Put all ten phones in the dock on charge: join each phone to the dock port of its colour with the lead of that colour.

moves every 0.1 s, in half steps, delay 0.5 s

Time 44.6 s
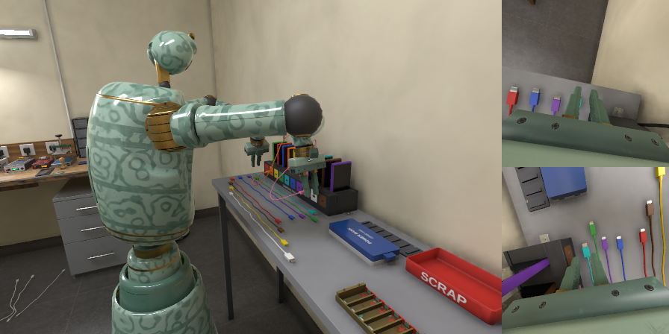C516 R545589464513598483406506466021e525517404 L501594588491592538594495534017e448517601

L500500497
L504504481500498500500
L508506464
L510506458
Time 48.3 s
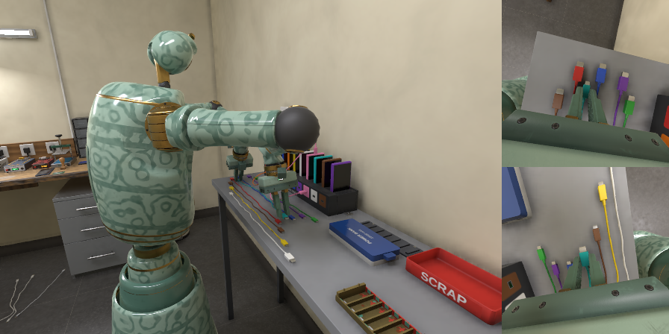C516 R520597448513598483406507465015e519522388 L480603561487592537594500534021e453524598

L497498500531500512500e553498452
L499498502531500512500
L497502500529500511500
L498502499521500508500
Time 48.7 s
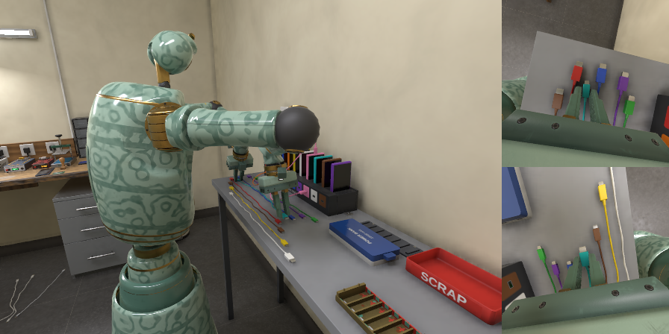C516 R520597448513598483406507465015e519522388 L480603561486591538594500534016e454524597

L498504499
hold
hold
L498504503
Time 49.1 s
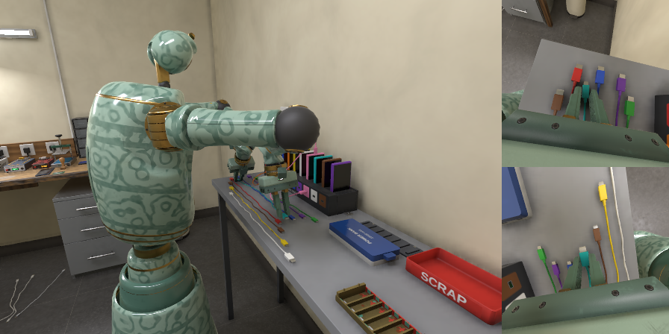C516 R520597448513598483406507465015e519522388 L480602561480581556594500534016e464523588

L497502505498500499484
hold
hold
hold
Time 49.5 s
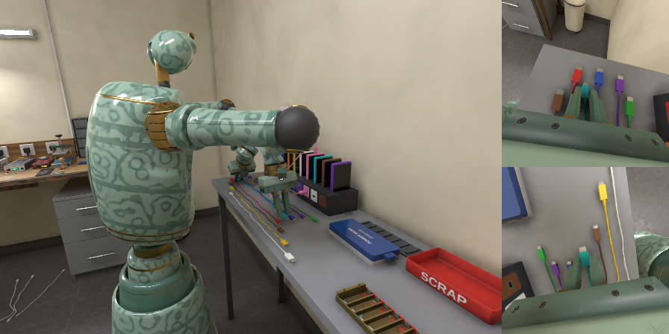C516 R520597448513598483406507465015e519522388 L480602561477574564594500534016e469522582

R499494502 L500498500
R497470505 L500474497
R496444509 L500444493
R492426519500494500500 L504418488494500498500
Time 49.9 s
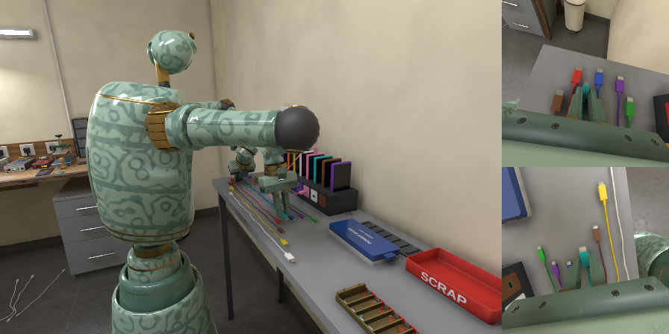C516 R520597448513598483406506465015e519522388 L480602561477574563594499534011e469522582

R485426529500484500500 L505410486486500495500
R480448540500474500500 L505422489476500493500
R478474546499466502500 L503438492469500488500
R476488549499462502500 L503446492464500485500
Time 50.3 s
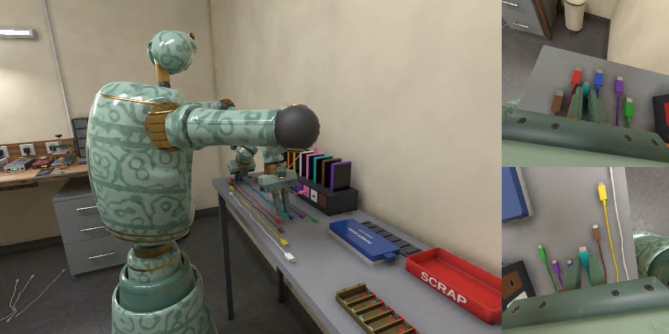C516 R520594448513598483407506465015e519521388 L480600561477574563594499534011e468521583

R476492549500462500500 L501448491463500487500e432502555
R477492547500462500500 L504448491463500487500e435508548
R479492548500462500500 L504450491465500488500e436506543
R480492550500462500500 L507450490464500485500
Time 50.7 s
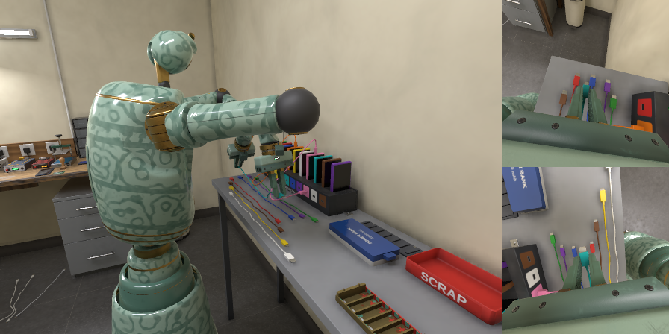C516 R517581454515598484411507456015e521513392 L481583559480581556594500534011e463509587

R480494550500462500500 L510454490464500485500
R483496552500462500500 L514458490463500487500
R485496553500462500500 L521462490463500487500
R487498554500462503500 L527464489463500487500
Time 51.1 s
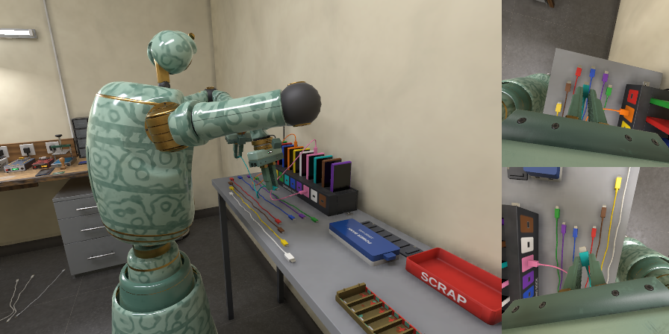C516 R512579464519597488426506433015e524510403 L481572557489594532594499534011e449508599

R485498553500462503500 L528468491465500488500
R485498553500462500500e500502546 L531468490463500487500
R487496554500462500500 L533470491464500485500
R487498554500462500500 L533470491464500485500
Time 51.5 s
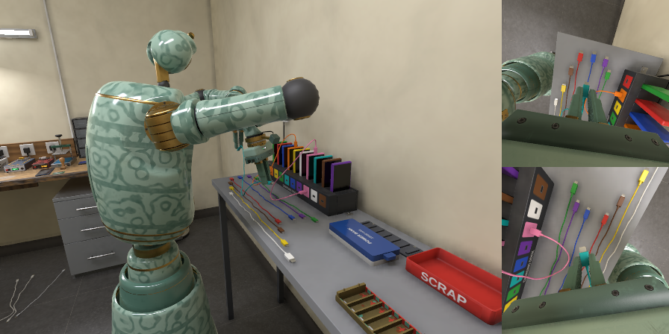C516 R509577475522597493448506415015e525508414 L483563554499600507594499534011e437510606

R488498552500462500500 L534468490464500485500
R488500552500462500500 L533466491463500487500
R491502555502462501500 L532466493463500487500
R502516560502462501500 L531466490464500485500
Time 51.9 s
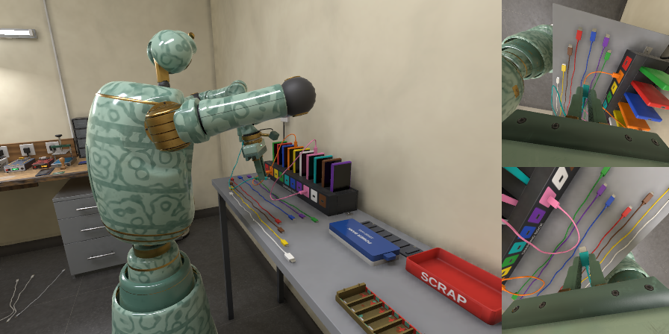C516 R506577486522598499473505404015e525507424 L490556552508598480594499534011e431514609

R515530562500464500500 L530468492466500486500
R535550561500470500500 L526472494469500488500
R552564555500476500500 L519478497477500491500
R556558542502484501500 L509488497489498495500
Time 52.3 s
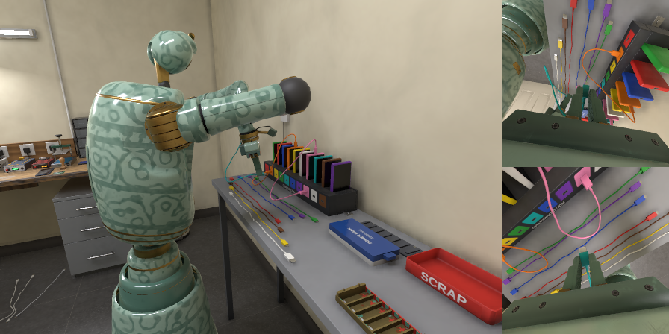C516 R503577498521598504501504400015e524506433 L497549550517588456594499534011e427519610

R555542533503490500500
R551522525 L500498497498500499500
R545508519501498498500
R530502509
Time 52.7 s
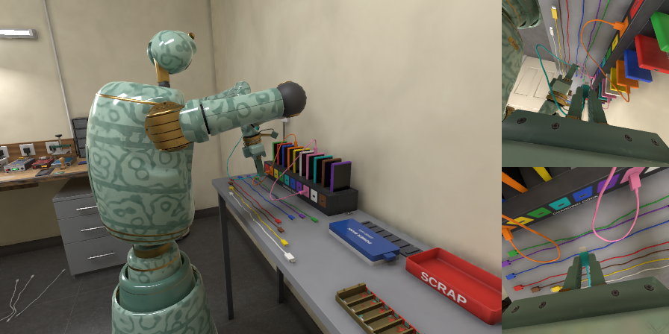C516 R507583511519598509526504404015e523510441 L503543549524573436594499534011e426523611

hold
hold
R498498499
hold
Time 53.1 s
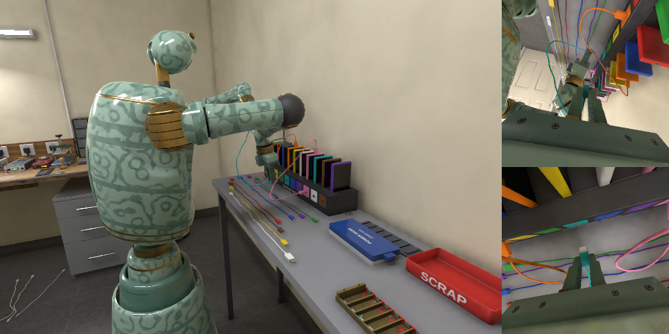C516 R518592518518598511535504406015e523517445 L505541548526568432594498535011e425524611

hold
hold
hold
R509498504
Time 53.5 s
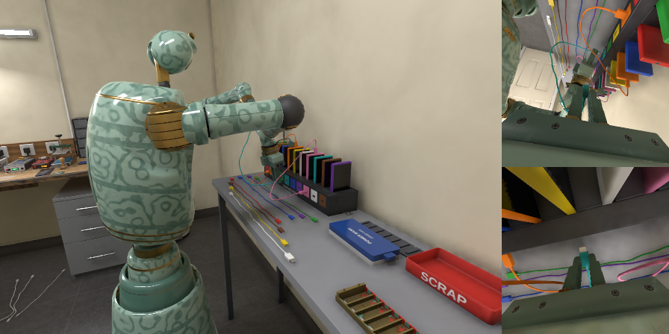C516 R522593520518598512535505407015e523518445 L505541548526568432594498535011e426524611

R519498508
R519500508497500500500
R514500507
R513498506501500498500
R515498506
R520498507502500497500
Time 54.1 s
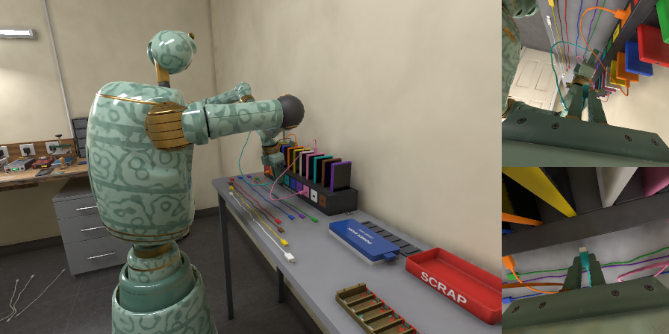C516 R523593520518598512535504406015e523518445 L505541548526568432594498535011e426524611

R526500508502500494500
R528500509503502492500
R528500509504502491500
hold
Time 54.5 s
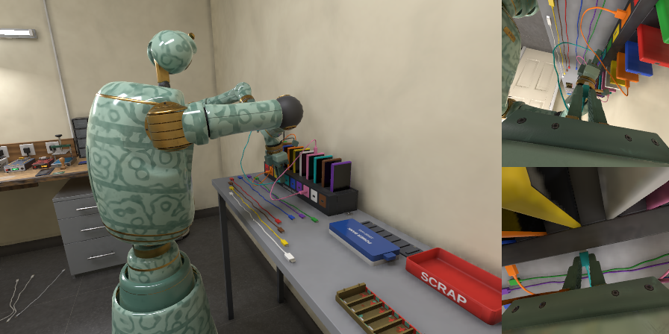C516 R526593522518598511535504406015e522518447 L505541548526568432594498535011e426524611

R524498507
hold
hold
R510498502501500498500
